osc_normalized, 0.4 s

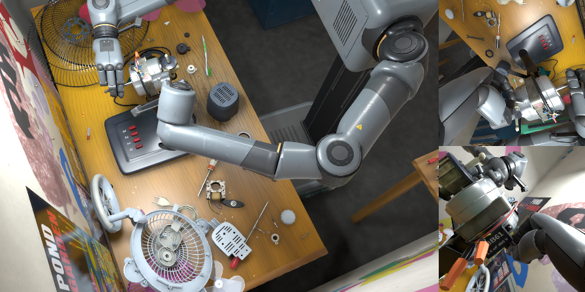R 709 -15 382, 18 61 -77, 8 77 63, 0, tips 16 43 122, 24 51 125, 6 48 123, -14 43 56. L 578 14 428, 1 -96 -29, 32 -27 91, 0, tips 17 -39 107, 24 -50 108, 6 -45 65, -13 -42 58. Base. Camera 676 587 1384, -16 -35 -93, -94 33 4

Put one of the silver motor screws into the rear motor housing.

[0.000, 0.000, 0.000, 0.000, 0.000, 0.000, 1.00, 0.000, 0.000, 0.000, 0.000, 0.000, 0.000, 0.000, 0.000, 0.000, 0.000, 0.000, 0.000, -0.025, 0.032, 0.017, 0.162, -0.001, -0.035, 1.00, 0.000, 0.000, 0.000, 0.000, 0.000, 0.000, 0.000, 0.000, 0.000, 0.000, 0.000, 0.000, 0.000, 0.000, 0.000]
